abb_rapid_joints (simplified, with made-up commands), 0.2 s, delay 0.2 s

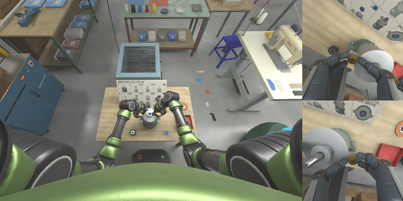R joints -14 1 89 39 -93 86, 429 -62 941, 0 -1 -100, 34 -94 1, 22, tips 0 -20 145, 12 18 146, -12 19 146. L joints -14 -8 98 32 -65 124, 427 80 941, 0 1 -100, 45 -89 -1, 22, tips 0 21 145, 12 -18 146, -12 -18 147. Torso joints 838. Base. Head 0 63. Camera 97 0 1824, 45 0 -89, 0 -100 0
T_ROB_R: MoveAbsJ [-14.2,0.5,89.1,39.4,-93.4,85.7], v10, fine, tool0;
T_ROB_R: g_MoveTo 22.0;
T_ROB_R: Set_thumb [0.0,-20.5,144.9];
T_ROB_R: Set_index [11.5,18.0,146.4];
T_ROB_R: Set_middle [-11.5,19.1,146.4];
T_ROB_L: MoveAbsJ [-14.4,-8.4,98.5,31.6,-65.2,124.0], v10, fine, tool0;
T_ROB_L: g_MoveTo 22.0;
T_ROB_L: Set_thumb [0.0,21.0,144.7];
T_ROB_L: Set_index [11.5,-17.9,146.3];
T_ROB_L: Set_middle [-11.5,-18.4,146.6];
Set_torso [838.3];
Set_base [0.0,0.0,0.0];
Set_head [0.0,62.9];

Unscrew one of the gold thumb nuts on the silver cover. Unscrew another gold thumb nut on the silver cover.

T_ROB_R: MoveAbsJ [-18.8,-8.6,98.7,24.4,-57.8,139.4], v300, fine, tool0;
T_ROB_R: g_MoveTo 29.3;
T_ROB_R: Set_thumb [0.0,-23.9,144.8];
T_ROB_R: Set_index [11.5,23.1,146.4];
T_ROB_R: Set_middle [-11.5,23.0,146.5];
T_ROB_L: MoveAbsJ [-12.3,1.5,88.3,38.0,-101.4,74.9], v300, fine, tool0;
T_ROB_L: g_MoveTo 29.7;
T_ROB_L: Set_thumb [0.0,23.8,145.7];
T_ROB_L: Set_index [11.5,-22.9,146.3];
T_ROB_L: Set_middle [-11.5,-23.0,146.6];
Set_base [-0.1,-0.1,0.0];
